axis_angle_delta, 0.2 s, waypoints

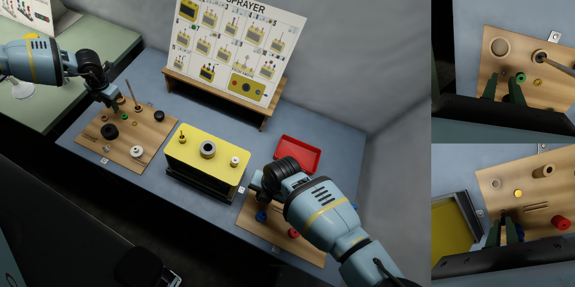R 483 -275 58, 0 0 -100, 8 -100 0, 12. L 510 378 44, -1 0 -100, 7 -100 0, 25. Base. Camera 222 -203 769, 43 19 -88, 49 -87 6

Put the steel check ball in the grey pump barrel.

right position: 0.0 0.4 4.8; rotation: -0.37 0.92 0.15 0.1; gripper: 0.8
left position: 0.0 0.0 0.0
base: 0.0 0.0 0.0
